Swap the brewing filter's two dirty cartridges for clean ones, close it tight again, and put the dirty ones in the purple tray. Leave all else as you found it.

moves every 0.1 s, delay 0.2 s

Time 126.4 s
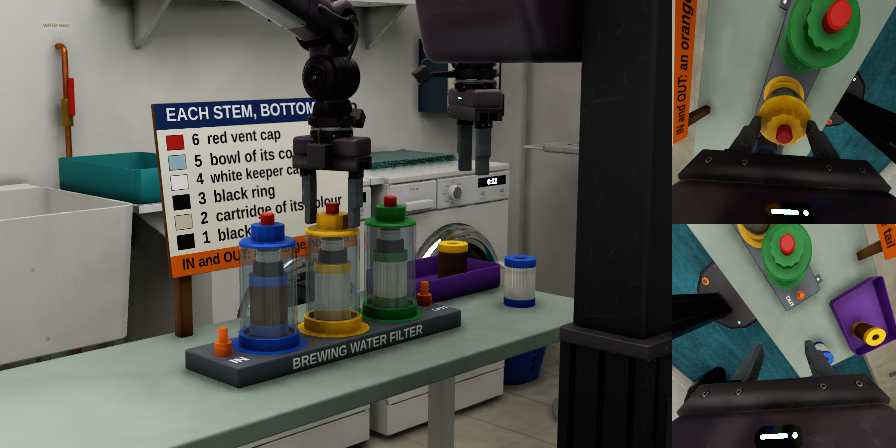C509 R556546653500600500474500596058e622453672 L500563627500600500586500448051e458467573

L500499498500500500490
L500499498500505500490
L500499498500525500490e503491505
L500499498500545500500
L500499498500553500500
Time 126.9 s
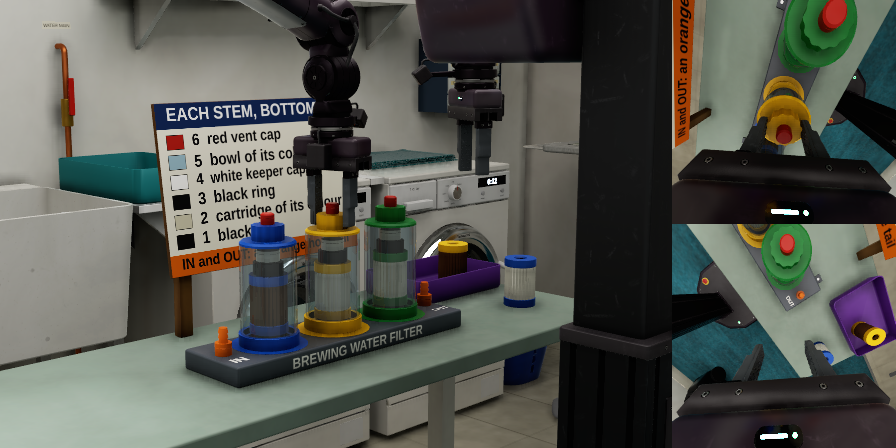C509 R556546653500600500474500596058e622453672 L500563627500600500576500435047e458465573

L500499498500554500500e505484507
L500499498500553500500
L500499498500553500500
L500499499500554500500e507484507
L500499499500554500500
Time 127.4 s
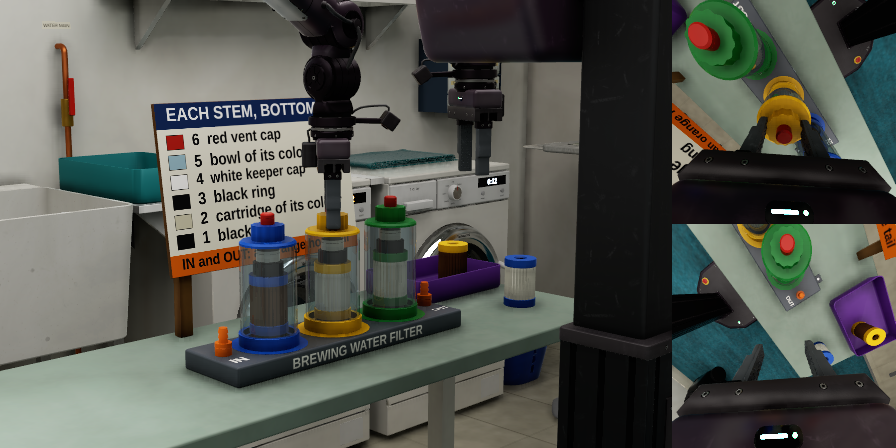C509 R556546653500600500474500596058e622453672 L500563627500600500484500401047e461457576

L500499499500554500500e510482508
L500499499500554500500
L500499499500554500500
L500499499500554500500
L500499499500554500500e513483508
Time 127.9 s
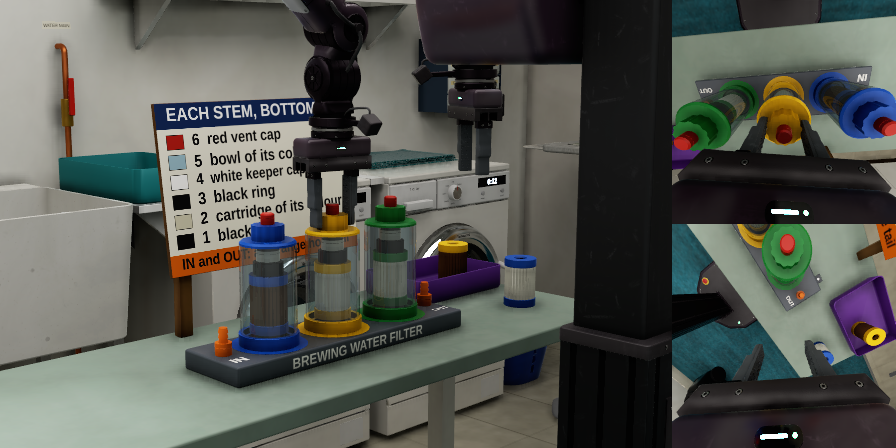C509 R556546653500600500474500596058e622454672 L500563627500600500407499464047e465447580

L500499499500553500500e509487505
L500499499500553500500e503497502
L500499499500554500500e501500501
L500499499500554500500e501501501
L500499499500550500500e499503500
